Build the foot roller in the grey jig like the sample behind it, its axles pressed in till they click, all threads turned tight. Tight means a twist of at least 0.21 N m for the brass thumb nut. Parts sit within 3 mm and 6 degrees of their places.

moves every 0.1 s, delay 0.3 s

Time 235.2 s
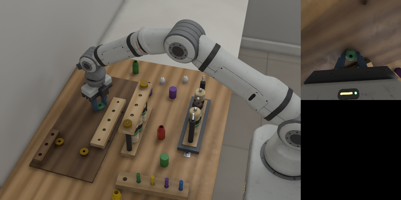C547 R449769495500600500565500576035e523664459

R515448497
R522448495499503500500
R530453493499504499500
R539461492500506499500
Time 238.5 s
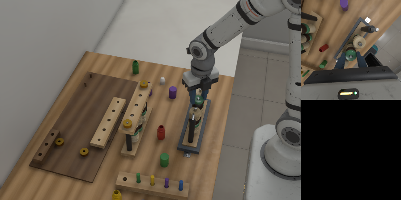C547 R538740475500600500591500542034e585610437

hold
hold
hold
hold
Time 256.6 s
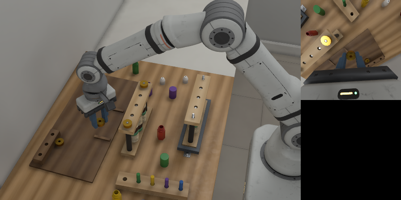C547 R461730443499600500424500435028e543629430

R558498506500496500500
R558498506500496499500
R558499506500496499500
R558500506500496499500
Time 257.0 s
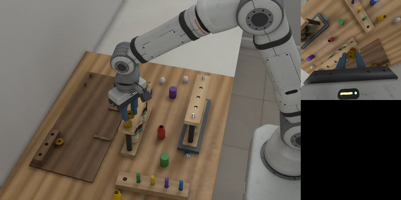C547 R484726445499600500429500430028e562617429

R559500505500496500500
R558502504500497500500
R553505502500498499500
R545507501500499499500
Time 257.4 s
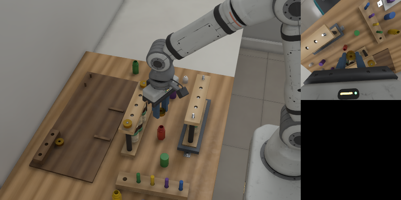C547 R509726448500600500433500426028e580610427

R532506500
R521504499
R510502500
hold
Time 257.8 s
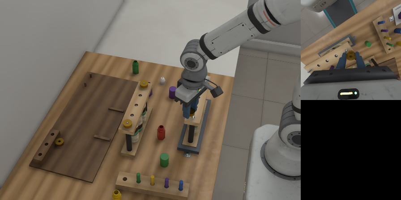C547 R531727449500600500436500423028e597607424

hold
hold
R495500503
R491501506
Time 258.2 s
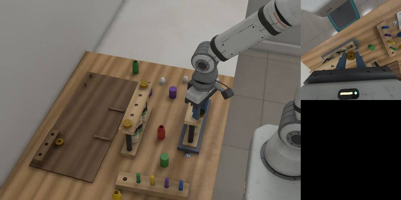C547 R537729449500600500436500423028e600607422

R488501508
R489501507
R494502504
R498503502
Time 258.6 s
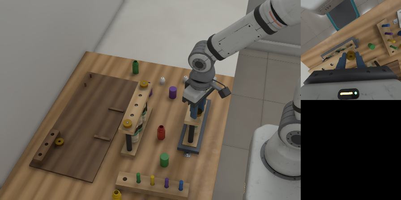C547 R534729451500600500436500423028e598607423

R500504500
R500504500
R500504500
R500504500
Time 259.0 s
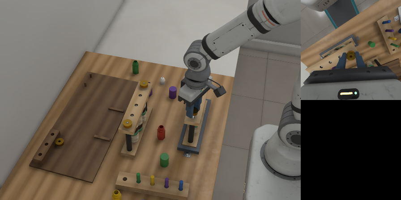C547 R532730452500600500436500423028e595608425

hold
hold
R500500500
hold
